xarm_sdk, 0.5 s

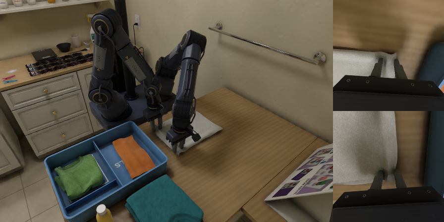R 300 -41 19, 9 0 -100, 0 -100 0, 30. L 467 -43 19, -8 0 -100, -1 -100 0, 30. Base. Camera 966 -480 733, -64 48 -61, 60 80 0
right.set_servo_cartesian([299.9, -41.2, 18.6, -179.9, -5.0, -0.3])
right.set_gripper_position(228)
left.set_servo_cartesian([467.3, -42.9, 18.7, -179.9, 4.7, -0.4])
left.set_gripper_position(229)
base.move(0.0, 0.0, 0.0)

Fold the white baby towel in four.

right.set_servo_cartesian([300.1, -42.0, 17.2, -179.9, -5.0, -0.3])
right.set_gripper_position(181)
left.set_servo_cartesian([467.4, -42.7, 16.4, -179.9, 4.9, -0.4])
left.set_gripper_position(174)
